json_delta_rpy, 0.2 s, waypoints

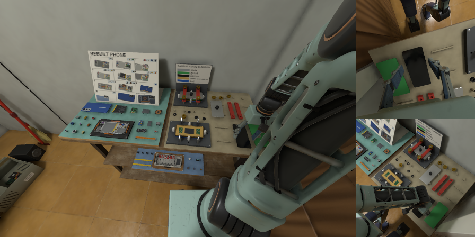R 344 -200 30, 0 1 -100, 11 99 1, 81. Base. Head 0 49. Camera -2 135 559, 66 0 -75, 0 -100 0

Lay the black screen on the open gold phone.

{"arm": {"position": {"x": 0.5, "y": 0.4, "z": -3.0}, "rotation": {"roll": -0.2, "pitch": -0.1, "yaw": 0.9}}, "base": {"forward": 0.4, "left": -0.8, "turn_left": 0.0}, "head": {"pan": 0.0, "tilt": -0.2}}
